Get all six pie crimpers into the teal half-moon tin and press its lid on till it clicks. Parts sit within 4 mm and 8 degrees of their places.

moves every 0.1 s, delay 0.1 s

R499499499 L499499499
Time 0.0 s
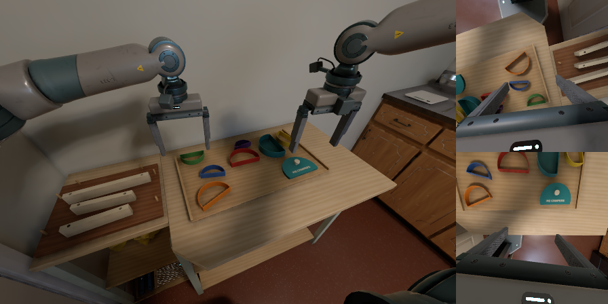C542 R562583350500600500597500523128e622487296 L464591354500600500403500477128e390534312

B500498500
B501492500
B503483500
B505474500
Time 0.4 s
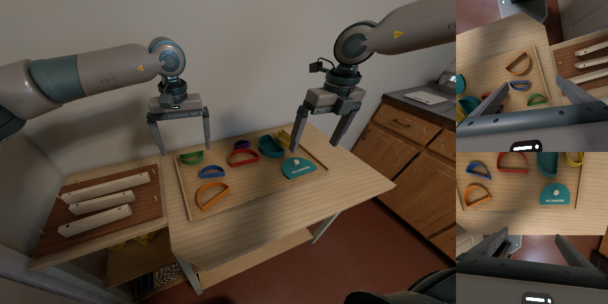C542 R562583350500600500597500523128e623487297 L464591354500600500403500477128e392534313

B507466500
B508459500
B509452500
R501499498 L501499498 B509446500
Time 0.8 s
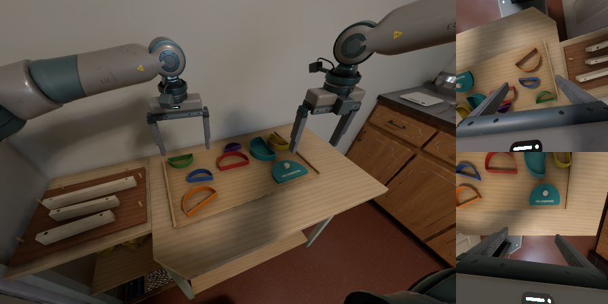C542 R562583350500600500597500523128e620487295 L464591354500600500403500477128e389534311

B510441500
B511438499
B512434499
B513432500
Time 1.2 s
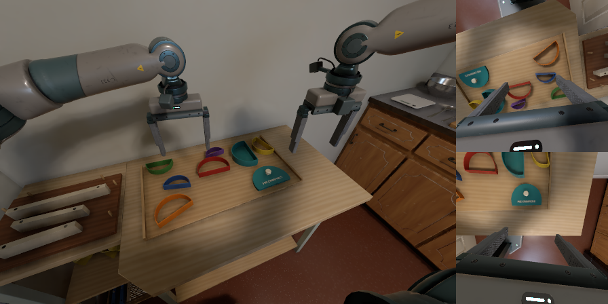C542 R562583350500600500597500523128e619487295 L464591354500600500403500477128e387534311

B513431500
B513431500
B512432500
B512435500
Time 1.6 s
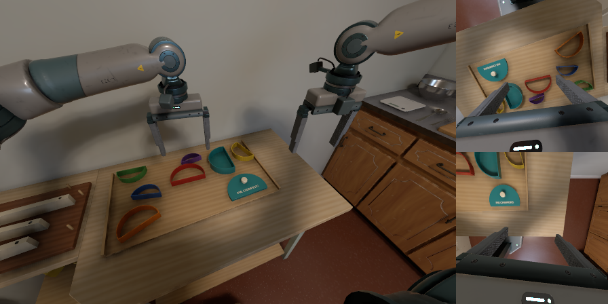C542 R562583350500600500597500523128e622487296 L464591354500600500403500477128e390534312

B511438499
B510442500
B509447500
B509454500
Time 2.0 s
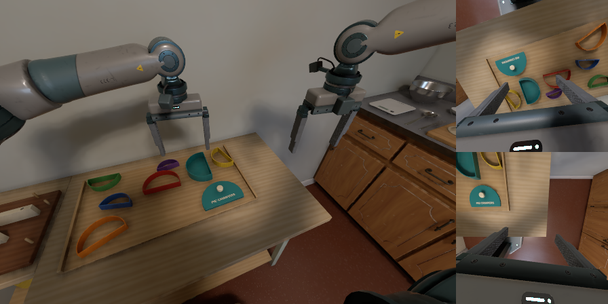C542 R561583350500600500597500523128e618487294 L463591354500600500403500477128e387534311

B508460499
B506468500
B504476500
B503484500
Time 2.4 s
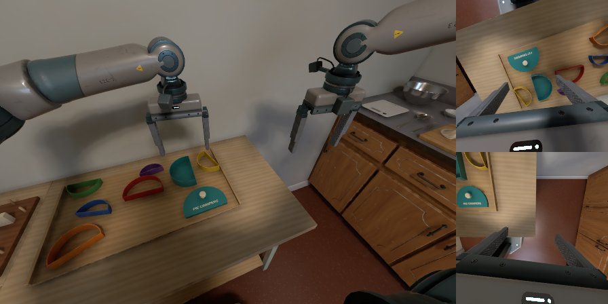C542 R561583350499600500597501523128e619487295 L463591354500600500403499477128e388534311

hold
hold
hold
hold
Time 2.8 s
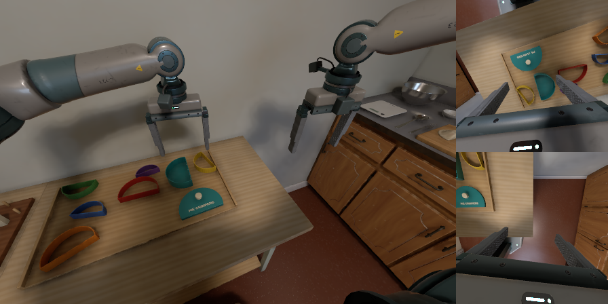C542 R561583350500600500597500523128e621487296 L463591354500600500403500477128e390534312

hold
hold
hold
hold
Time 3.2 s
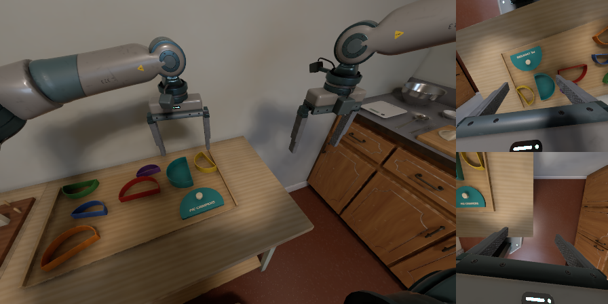C542 R562583350500600500597500523128e622488296 L464591354500600500403500477128e390534312

hold
hold
hold
hold
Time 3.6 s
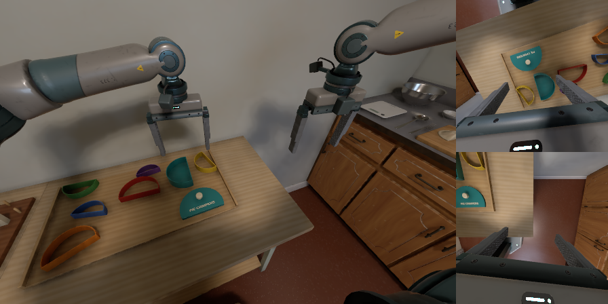C542 R562583350500600500597500523128e622487296 L464591354500600500403500477128e390534312

L496501499500498500460
L490503499500494500460
L476510500500484500460
L462517502500473500460
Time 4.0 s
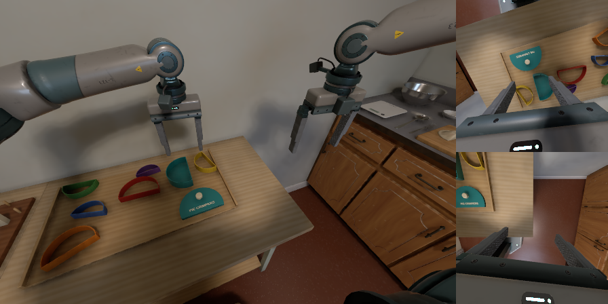C542 R562583350500600500597500523128e622487296 L462592354500600500404500473086e389534312

L448525503500462500468
L440531504500456500500
L436535504501452500500
L436539504501451500500
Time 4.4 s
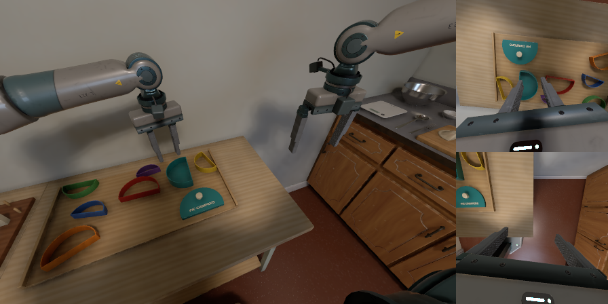C542 R562583350500600500597500523128e622487296 L443602356500600500428500430048e376540304

L438542504500451500500
L440545504500451500500e469522476
L442548504500451500500
L446550504501451500500
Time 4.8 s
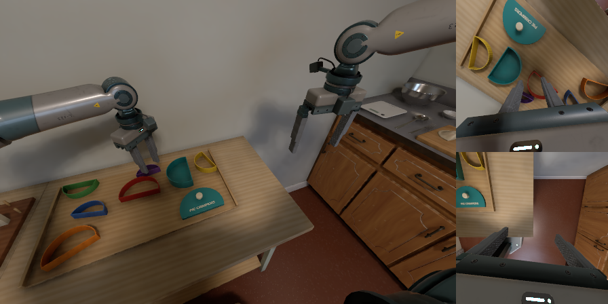C542 R562583350500600500597500523128e622488296 L423617358500600499478500403048e364548296

L453549503501455500500
L460545502500460501500
L472533501500471501500
L483521500500482501500
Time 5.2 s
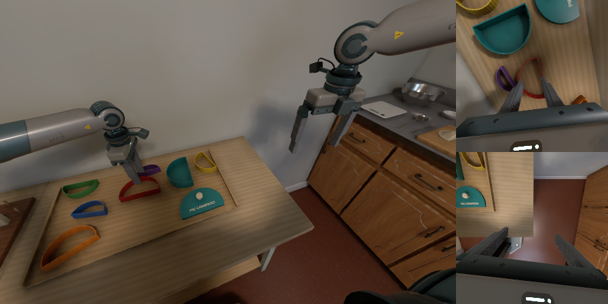C542 R562583350500600500597500523128e622488296 L409632359500600499525499403048e359556290

hold
L498503499501497500500
hold
L500499499
